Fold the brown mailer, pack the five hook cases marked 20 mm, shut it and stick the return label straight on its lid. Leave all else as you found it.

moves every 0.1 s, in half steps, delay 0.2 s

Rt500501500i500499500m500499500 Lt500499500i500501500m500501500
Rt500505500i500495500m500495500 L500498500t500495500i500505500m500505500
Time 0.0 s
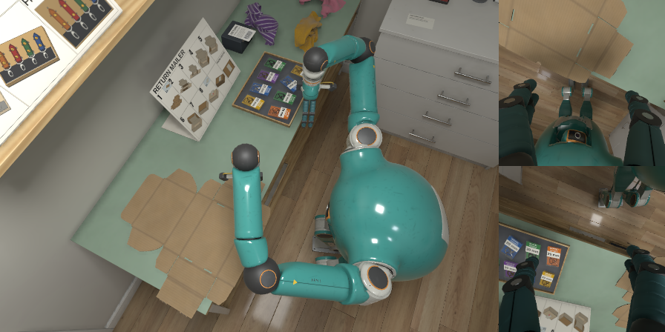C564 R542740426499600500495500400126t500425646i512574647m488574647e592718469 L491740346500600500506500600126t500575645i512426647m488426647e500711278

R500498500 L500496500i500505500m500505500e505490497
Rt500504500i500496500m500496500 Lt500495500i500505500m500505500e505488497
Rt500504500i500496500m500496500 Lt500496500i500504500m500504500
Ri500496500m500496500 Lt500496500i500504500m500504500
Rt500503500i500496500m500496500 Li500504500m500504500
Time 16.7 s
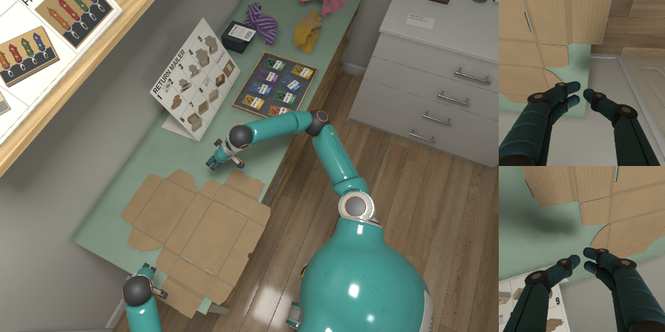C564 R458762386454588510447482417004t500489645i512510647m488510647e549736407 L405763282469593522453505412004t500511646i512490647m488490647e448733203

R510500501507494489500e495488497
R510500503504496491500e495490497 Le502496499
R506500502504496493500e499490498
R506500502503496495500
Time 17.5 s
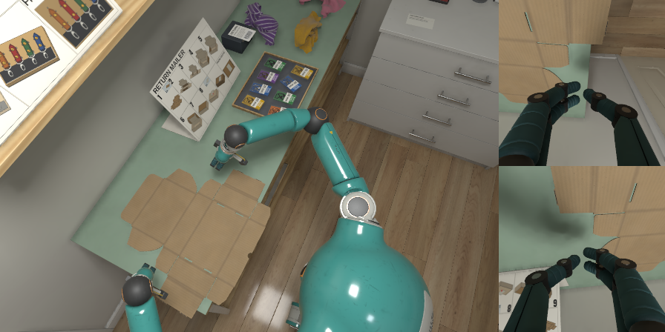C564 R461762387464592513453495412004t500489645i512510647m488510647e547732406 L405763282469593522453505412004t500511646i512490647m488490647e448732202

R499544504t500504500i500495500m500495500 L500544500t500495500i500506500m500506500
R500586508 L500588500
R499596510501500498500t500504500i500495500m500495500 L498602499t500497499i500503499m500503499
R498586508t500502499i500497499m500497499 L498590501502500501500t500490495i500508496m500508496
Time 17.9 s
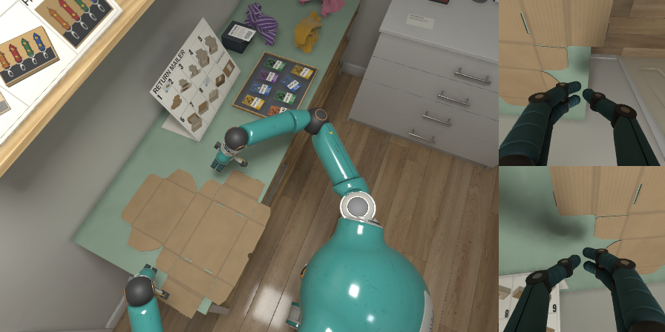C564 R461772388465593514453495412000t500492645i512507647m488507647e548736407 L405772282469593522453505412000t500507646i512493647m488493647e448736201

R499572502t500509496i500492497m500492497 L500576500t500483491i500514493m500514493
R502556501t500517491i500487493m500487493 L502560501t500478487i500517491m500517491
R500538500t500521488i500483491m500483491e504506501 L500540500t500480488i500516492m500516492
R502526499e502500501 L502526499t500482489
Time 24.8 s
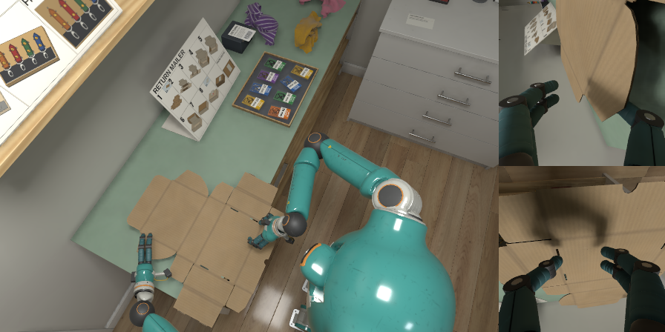C564 R492782329445582516459490409056t500462645i512536646m488536647e553739390 L401775312484532593483592466069t500544646i512458646m488458647e471752213

R438514564511498528500
R450526547509498519500
R470534527507500512500
R485534510502500507500
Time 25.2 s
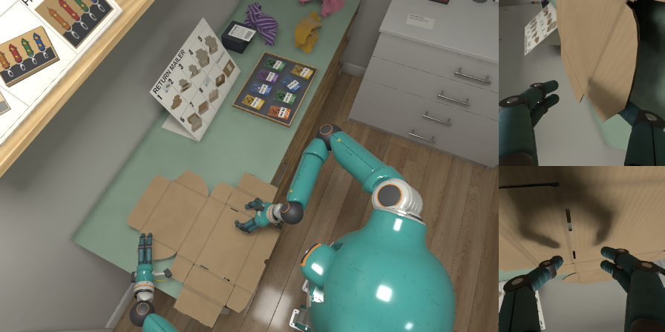C564 R481783342430568521462489408056t500463645i512536646m488536647e560739394 L401775312484532593483592466069t500544645i512458646m488458647e471752213

R496530501e503510497 Lt500500501
R500520500
Ri500501501
hold
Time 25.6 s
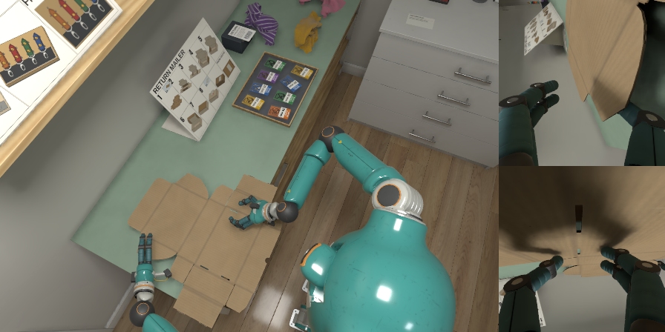C564 R477788346425562523463489408055t500463645i512535646m488536647e562742393 L401775312484532593483592466070t500545645i512458646m488458647e471752213

Lt500498500
Rt500499500 L500490500500502500500
Ri500502502 L507456496506510493500t500497500
L515420490512516487500
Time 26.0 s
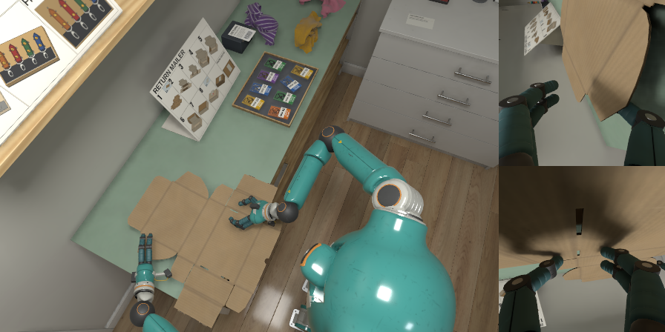C564 R477789346425562522463489408055t500463645i512535646m488536647e562742393 L402775312485532594483592466071t500546646i512458646m488458647e471752213

L525406482514522485500
L537410477514524485500
Ri500503501 L547418471514526487500t500497500
L554428469516528488500t500498500i500501500m500501500
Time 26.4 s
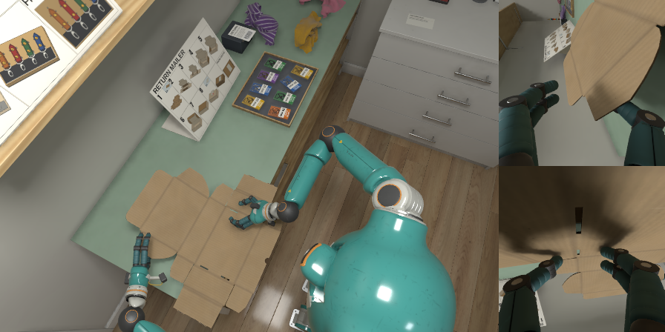C564 R477788346425562522464488408056t500463645i512535646m488536647e562742393 L408756308502523597489597477071t500545646i512458646m488458647e469748210

Ri500503502 L561440466516528488500t500495500i500504500m500504500e502496469
Ri500503502 L569452464511526488500t500490499i500508499m500508499
L580464463504520493500t500484498i500512499m500512499
L589476461499516498500t500488498m500509499
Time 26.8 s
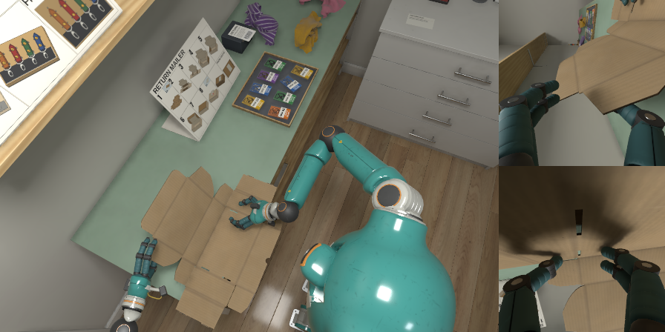C564 R477789346425562522464489408056t500463645i512536647m488536647e562742393 L421743301522512597494599489064t500542646i512461646m488461647e469747203

L593492460496512501500t500502501i500497501m500497501
L591504462493510502500t500505502i500496501m500496501e533508428
L590516464489510503500t500506502e531500430
Ri500501500 L587526467484510504500t500501500i500501500m500501500e531496436
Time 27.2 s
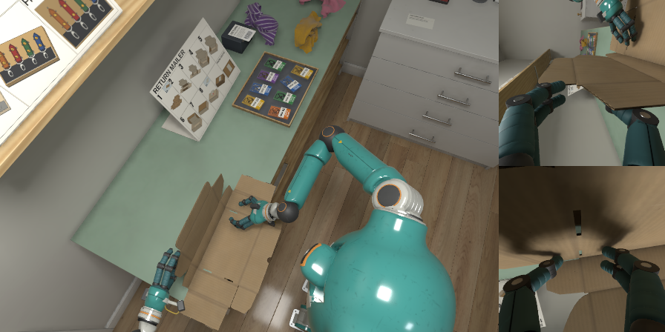C564 R477789345425562522464489407056t500463645i512538647m488536647e562742393 L441740292531515594493599486054t500536646i512465647m488465647e476750187

Ri500500499 L584542472480508507500t500495499i500504500m500504500e530492442
Rt500499501i500499500 L579552475477506510500t500489498i500507499m500508499e529486446
Ri500499500 L574564478477504508500t500483496i500513497m500513497e527488451
Ri500498500 L563564481480504507500t500481495i500516497m500516497
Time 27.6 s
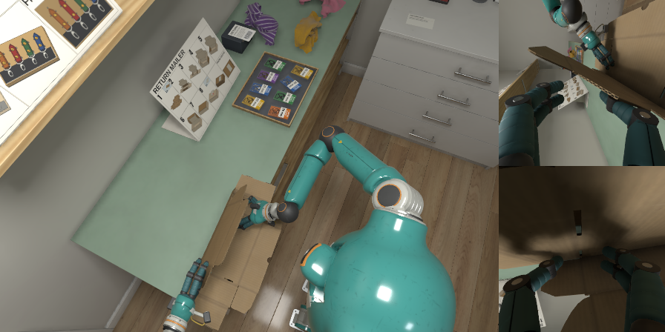C564 R477789346425562522464489408057t500463645i512538647m488536647e562742393 L460749285534531589486595473046t500531645i512468646m488468647e483748174

L538542487486502505500t500506502i500498501m500498501
Ri500498500 Lt500514504
Ri500497500 Lt500518504m500491502
L493496502t500512502
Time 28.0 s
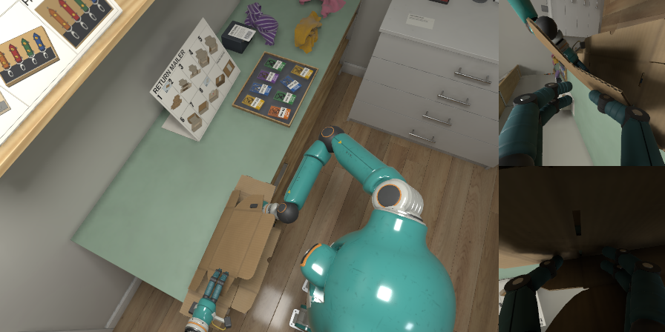C564 R477789345425562523463490408057t500463646i512538647m488536647e562742393 L469758282534541585482591464036t500526645i512473646m488474646e486747168

L473474509507500496500t500515500i500494500m500493500
Ri500496500 L450448516517498492500t500514500
Rt500499500 L434442522521498491500m500496500
L430448523521496491500t500509499i500493500m500494500
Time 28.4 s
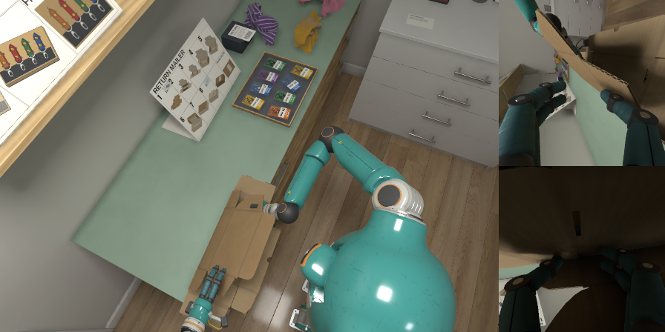C564 R477789345425562523463490408057t500463646i512538647m488536647e562742393 L464752283534534587485594469058t500541646i512467646m488466647e484748171

Ri500496500 L425454526521496491500
Rt500499500 L423462527520494493500t500504499
Ri500495500 L420476531516492494500t500500499m500498500e471500554
L417490532511492497500t500497500e471494556
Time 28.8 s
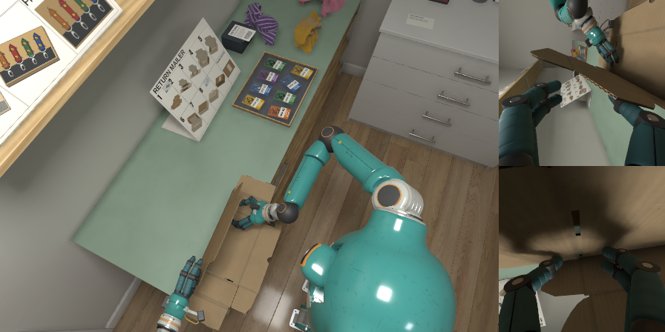C564 R477789345425562523463489408057t500463646i512537647m488536647e562742393 L448741289534518592492598484071t500550645i512461646m488461647e478751183

L417498534507490498500t500496501m500499500e471492563
L422504535504490499500t500494501e474488559
L452504525t500494500
Ri500495500 L483502508500496500500t500496500
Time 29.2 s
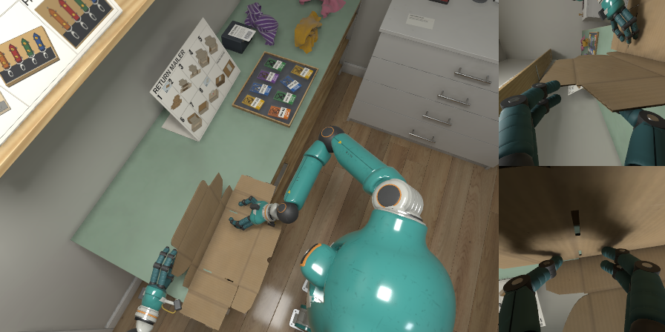C564 R477789345425562522464489407057t500462646i512537647m488536647e562742393 L430740296529512595495599490068t500546645i512460646m488460647e472748197

hold
Ri500494500 L500500500t500499500
L495502495t500499500
Ri500494499 L480502458500496500500
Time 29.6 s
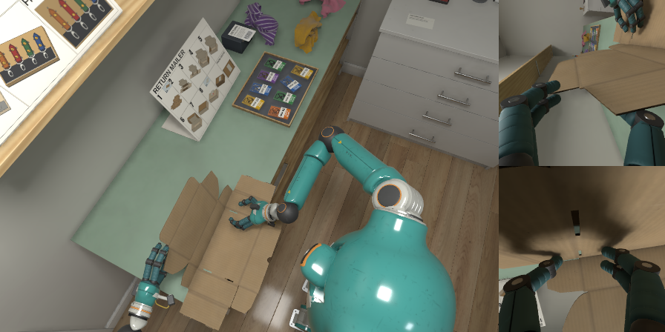C564 R477789345425562522464489407057t500462646i512537647m488536647e562742393 L428740297527511596495599490065t500542645i512460646m488460647e471748198

Rt500501500 L468500419500492500500
L471500406500490500500
L484502411498490501500
L512512424488492507500e531490423
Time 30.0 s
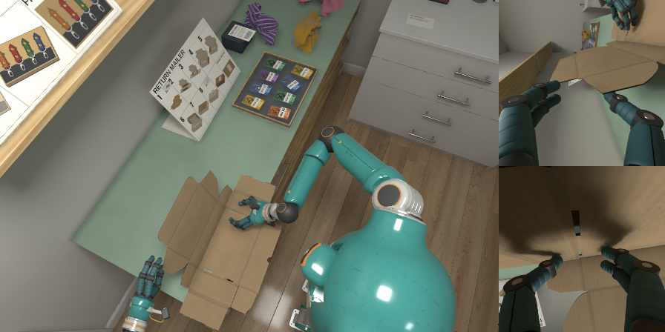C564 R477789345425562522464489407056t500463645i512536646m488536647e562742393 L423740286523511597495599490064t500541645i512460646m488460647e472748193

L540522436479492511500t500496500i500504500m500504500e540484409
L566534447477494510500i500503500m500503500e554486407
R504506501t500496500i500499500m500504500 L583542453477494510500t500490499i500508499m500508499
R519490484495494488500 L589548459477494510500t500495500i500504500m500505500
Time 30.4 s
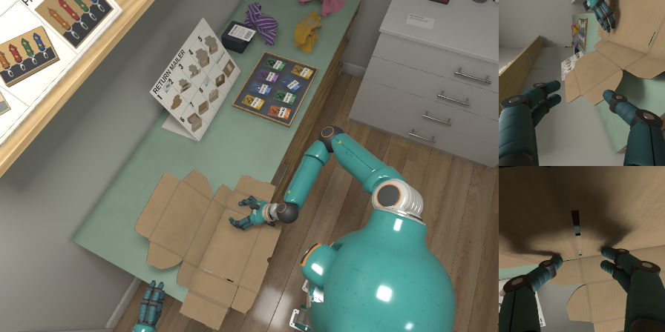C564 R477789345425562522463489408056t500463645i512536646m488536647e562742393 L430745268515525596490597476059t500539645i512463646m488462647e482745172

R530472466489490479500t500495500i500501500 L590550464479496509500t500492499i500506499m500507499
R514472462489492472500i500503500 L590552466486498507500t500500501i500500501m500500501
R495488465490498466500t500497500i500507500m500503500 L587558467493500504500i500500501e572494445
R481500468491500463500m500503500 L587560469t500503501
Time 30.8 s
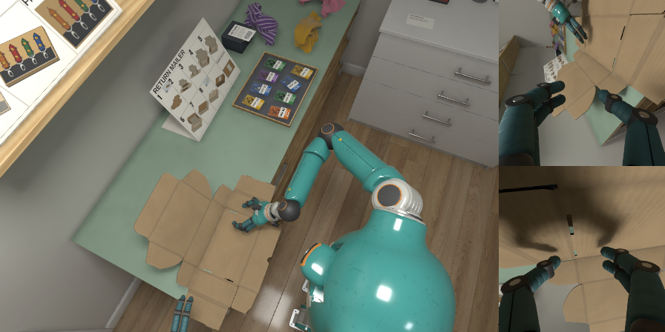C564 R481785340433573515466488407063t500458645i512536646m488539647e559737394 L449756259508540591484591462046t500531645i512468646m488469646e498742154

R476500473493500463500i500505500m500503500 L586562471502500499500
R477500477493500463500 L586566473505500497500
R476500479493500463500 L583568474505502497500
R477504484493500463500 L574570478505502497500e576526487
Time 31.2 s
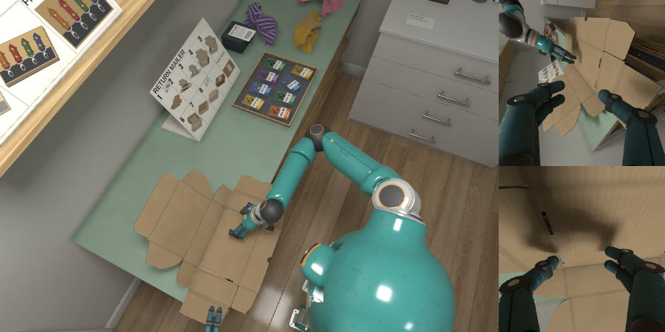C564 R476785334455589510463492407069t500456645i512542646m488542647e546732388 L468769253508539592484591462050t500534646i512467647m488467647e516745146

R479506486491500464500 L563574488
R484506492492500467500 L548576515502500499500
R489506495495500472500 L536570543
R496520499496500482500 L535544571
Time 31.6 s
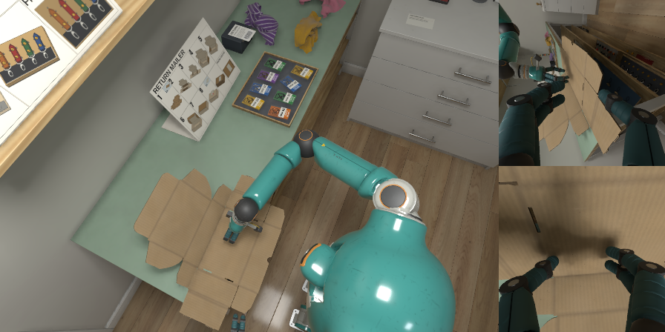C564 R473786331480598505462496408069t500456645i512543646m488543647e536730381 L482785251508536593485593465050t500534646i512467647m488467647e530753145

R500532500 L537514588
R502524501 L538502591
L534500583
L527498571
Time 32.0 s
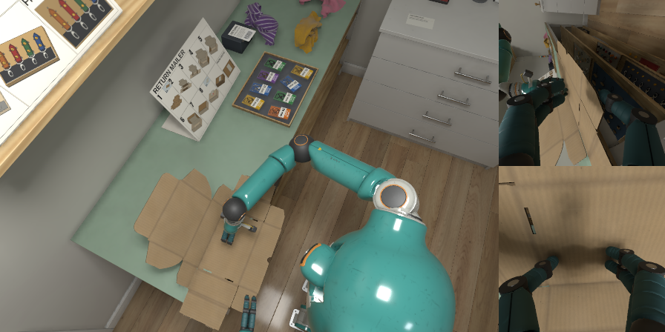C564 R472789330488599503461498408069t500456645i512543646m488543647e534731378 L489790267509536593485593466050t500534646i512467647m488467647e527759150

L521492555499500498500
Ri500501501 L510472534491500494500
Rt500500501 L497452518483502487500
L484444512478502482500
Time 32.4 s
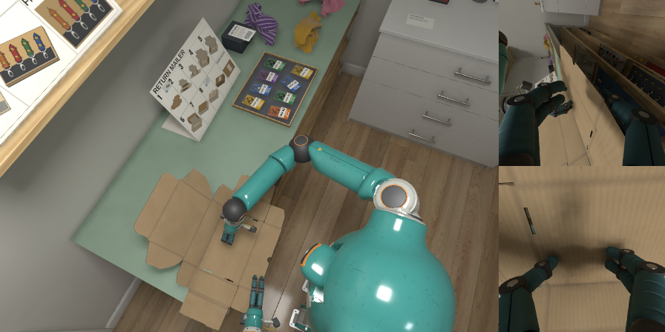C564 R472789330488599503461498408070t500456645i512542646m488543647e534731378 L495788281509538592487592463051t500535646i512467647m488467647e518764158

R501514502 L475446516476502481500
R501516502 L463452521474502481500t500496499
L455458523475504479500t500499499i500504499m500505499
Ri500502501 L446470525475506479500t500494499i500505499
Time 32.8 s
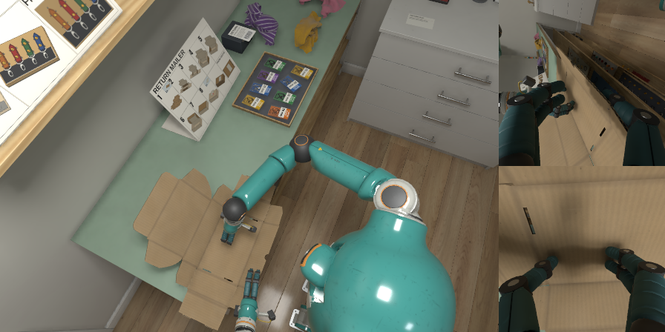C564 R472789330488599503461497408070t500456646i512542646m488543647e534731378 L491778284517552584499585447054t500538646i512467647m488467647e501759164

L443482526475506479500t500486498i500509498m500510498
Ri500501501 L441494526476506479500t500478495i500513497m500513497
L444504525476508479500t500480495i500512497m500512497
Ri500499501 L447516521476508479500t500484496
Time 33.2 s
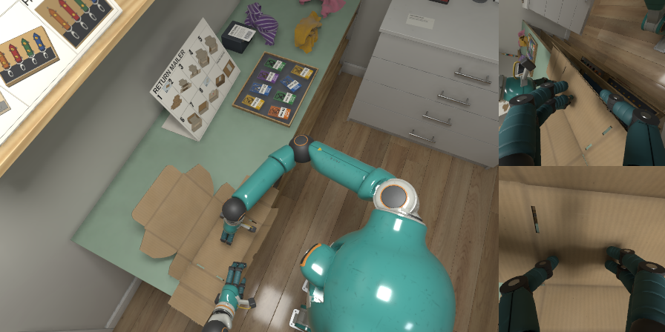C564 R471789330488599503461498408070t500456646i512544647m488543647e534731378 L481775288528562573508574434042t500533645i512474645m488474646e488755173

L452522518480508482500t500490497i500505499m500505499
Rt500501500 L470516513488504489500t500487497i500510498m500510498
Rt500503500i500498500m500498500 Lt500491498i500508499m500508499
Rt500507500i500496500m500495500 Lt500508505i500491504m500491504
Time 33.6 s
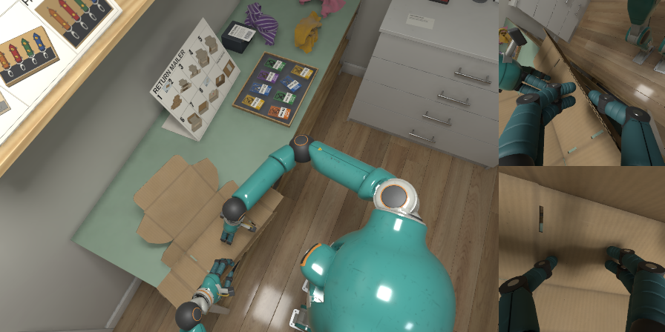C564 R472789331487599503461498408072t500454646i512544647m488543647e534731378 L472779292541568560514561422013t500516641i512486643m488486643e476752188

Rt500509499i500494499m500494499 Lt500511505i500489504
Rm500496500 L497502503t500511504
Rt500507500m500499500 Lt500506502i500496501
Rt500504500i500497500m500502500
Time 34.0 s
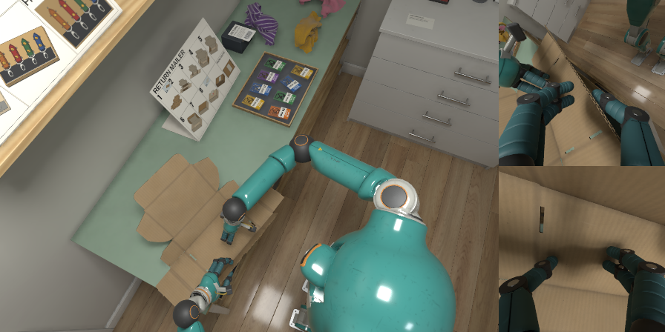C564 R472789331488599503461498408066t500457645i512542646m488538646e534731378 L471779292541569560514560422032t500527646i512477647m488479646e476752189

Rt500503500 Lt500499500i500501500
Rt500502500i500499500m500503500 Lt500497500
Rt500501500 L499502496504506499500t500495499
Ri500500501 L501506488513516497500t500494499
